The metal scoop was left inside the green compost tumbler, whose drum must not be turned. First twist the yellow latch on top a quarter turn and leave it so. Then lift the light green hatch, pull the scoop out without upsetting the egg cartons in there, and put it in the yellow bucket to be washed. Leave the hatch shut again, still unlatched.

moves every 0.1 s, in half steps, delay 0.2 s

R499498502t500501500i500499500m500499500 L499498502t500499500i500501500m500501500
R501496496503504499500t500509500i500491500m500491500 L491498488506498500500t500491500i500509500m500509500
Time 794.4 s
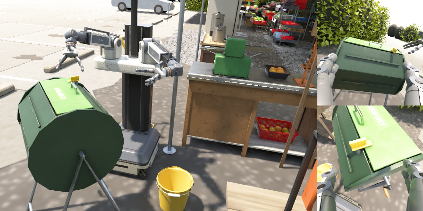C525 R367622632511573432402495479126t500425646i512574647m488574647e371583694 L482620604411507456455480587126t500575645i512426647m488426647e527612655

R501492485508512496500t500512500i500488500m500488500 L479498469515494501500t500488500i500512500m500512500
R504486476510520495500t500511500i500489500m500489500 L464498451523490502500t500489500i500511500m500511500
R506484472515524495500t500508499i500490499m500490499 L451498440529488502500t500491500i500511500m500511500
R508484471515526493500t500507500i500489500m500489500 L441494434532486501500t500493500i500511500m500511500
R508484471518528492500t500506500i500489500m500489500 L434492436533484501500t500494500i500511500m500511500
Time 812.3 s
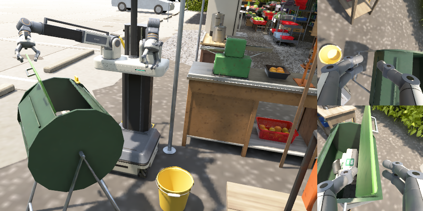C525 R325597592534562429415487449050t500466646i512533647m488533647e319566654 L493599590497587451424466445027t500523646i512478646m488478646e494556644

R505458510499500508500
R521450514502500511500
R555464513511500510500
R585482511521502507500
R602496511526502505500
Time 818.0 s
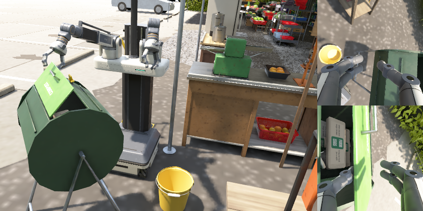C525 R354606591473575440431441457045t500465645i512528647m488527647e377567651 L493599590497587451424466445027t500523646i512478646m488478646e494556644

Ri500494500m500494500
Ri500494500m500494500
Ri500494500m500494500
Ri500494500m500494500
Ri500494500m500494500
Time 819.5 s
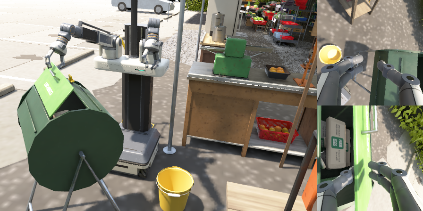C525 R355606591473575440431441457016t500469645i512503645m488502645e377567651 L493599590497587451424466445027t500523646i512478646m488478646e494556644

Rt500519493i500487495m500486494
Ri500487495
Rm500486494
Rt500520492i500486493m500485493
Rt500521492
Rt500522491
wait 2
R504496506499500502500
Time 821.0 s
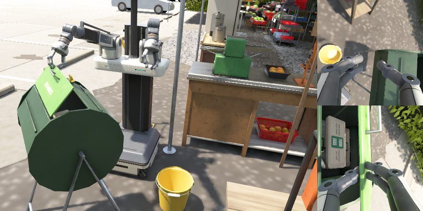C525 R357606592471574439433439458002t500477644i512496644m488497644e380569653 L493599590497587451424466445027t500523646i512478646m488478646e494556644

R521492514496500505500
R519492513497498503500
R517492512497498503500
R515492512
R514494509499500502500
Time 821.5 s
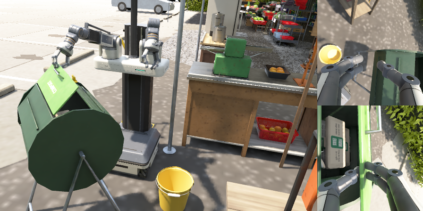C525 R361606595467570436437434460002t500477644i512496644m488496644e386571658 L493599590497587451424466445027t500523646i512478646m488478646e494556644

R508494507499500502500
hold
hold
R510494508498500499500
R516494510497500503500
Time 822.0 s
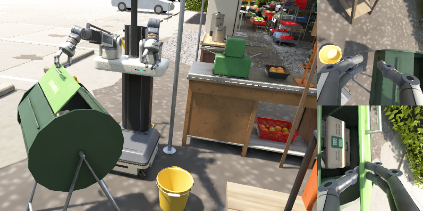C525 R363606596466569436438432461002t500477644i512496644m488496644e388571659 L493599590497587451424466445027t500523646i512478646m488478646e494556644

R517494512
R516494510
R510494508499500502500
hold
hold
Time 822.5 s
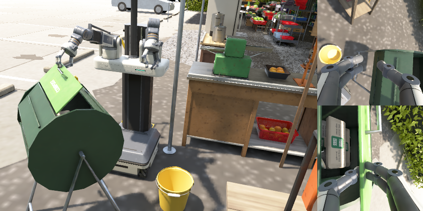C525 R365606597464567435439431462002t500477644i512496644m488496644e391572661 L493599590497587451424466445027t500523646i512478646m488478646e494556644

hold
R490484499497496490500t500517494i500490494m500488493
R473474492496492482500t500506498i500496498m500496498
R454466486493490472500t500499500i500501500m500501500
R441466481492488468500t500498500i500502500m500503500
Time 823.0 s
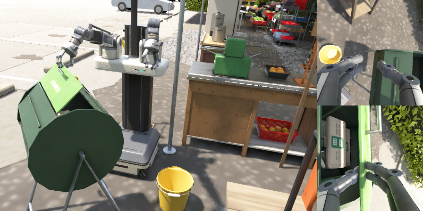C525 R364605597467567433438432462003t500477644i512496644m488496644e387570661 L493599590496587451424466445027t500523646i512478646m488478646e494556644

R430470477491488465500i500502500
R427474474492486463500
R427480472492486463500
R427486472489486464500t500502499
R431492473489488464500
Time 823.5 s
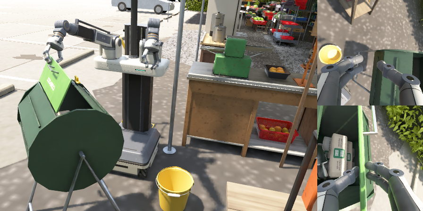C525 R351598592492569428426447458008t500473645i512498644m488499644e365565658 L493599590496587451424466445027t500523646i512478646m488478646e494556644

R434498476491488467500
R442502479493488472500t500503499
R451504483494490476500
R462504487494494481500
R472504494495496485500i500497498
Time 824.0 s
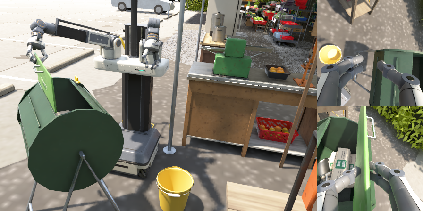C525 R336597585519562424418467453009t500473644i512500645m488499644e336566651 L493599590496587451424466445027t500523646i512478646m488478646e494556644

R484502498
R493498502499498497500t500504499i500495497
Ri500494497
hold
R498494506t500499500i500500497m500507501
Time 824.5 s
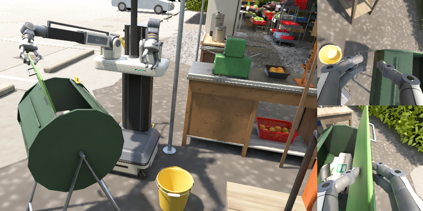C525 R330598582529557423417475451010t500473644i512502645m488499644e326570649 L493599590497587451424466445027t500523646i512478646m488478646e494556644

R493484508t500487501i500522499m500526502
R487470512t500479501i500527499m500530503
R479450516t500480501i500531501m500526502
R479438522502500501500t500492501i500518502m500515501
R506434532508502503500t500502500
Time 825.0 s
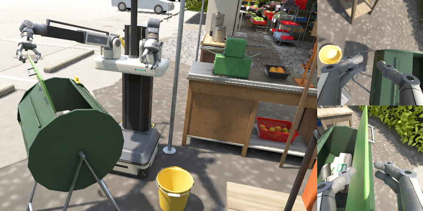C525 R327593584529557423417474450052t500456645i512525644m488525647e324565650 L493599590497587451424466445027t500523646i512478646m488478646e494556644

R543438539515502505500t500507500m500504500
R579454541523502506500t500508500i500500501
R593472542529504508500t500508500
R601494538533506510500t500507500
R602512534535506508500
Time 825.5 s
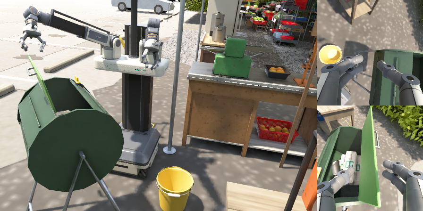C525 R336582592525567430417478449056t500460646i512533646m488533647e331552653 L493599590497587451424466445027t500523646i512478646m488478646e494556644

R598530529537504509500
R589546525537504509500
R574564520533504510500
R555580513529504508500
R536586506525502507500
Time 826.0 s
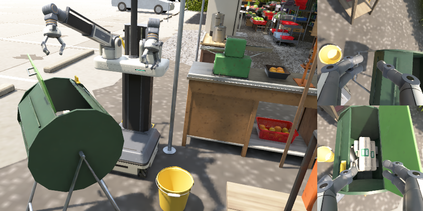C525 R360589600516587453416487448050t500466646i512533647m488533647e357546650 L493599590497587451424466445027t500523646i512478646m488478646e494556644

R521582501521502506500
R512572502518502504500
R508564503514502503500
R507554505510502501500
R507544505508502503500
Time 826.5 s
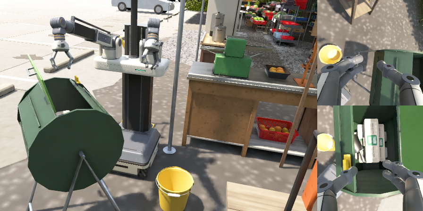C525 R367610601510595470415493448050t500466646i512533647m488533647e368560642 L493599590497587451424466445027t500523646i512478646m488478646e494556644

R505524504
R501508503502500501500
hold
R499496502
hold
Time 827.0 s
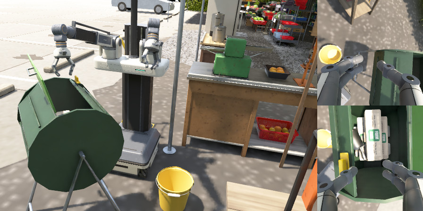C525 R368619601509596475414494448050t500466646i512533647m488533647e370567639 L493599590497587451424466445027t500523646i512478646m488478646e494556644

hold
R501492503e500494500 L499492502e500494500
R501478503e500480500 L499478502e500482500
R499462502e501466498 L501462503e500466500
R499454502e501458498 L501454503e500458500
R499454502e500456500 L501454503e500456500
R501466503e500468500 L499466504e499468502
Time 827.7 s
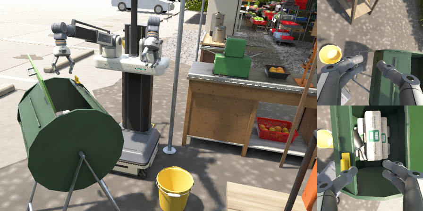C525 R368615601509596475414495448050t500466646i512533647m488533647e370563639 L493596590497587451424466445027t500523646i512478646m488478646e494552644

R501482503e500484500 Le499484502
hold
hold
L501496503
hold
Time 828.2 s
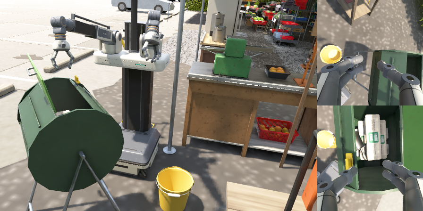C525 R368608601509596475414495448050t500466646i512533647m488533647e370556639 L493589590497587451424466445027t500523646i512478646m488478646e494546644

R499496502499494502500t500505500i500495500m500495500
R499496502497472508500
R501496503495444515500t500505500i500495500m500495500
R501498504493418521500t500505500i500495500m500495500
R501498503491400524500t500505500i500495500m500495500
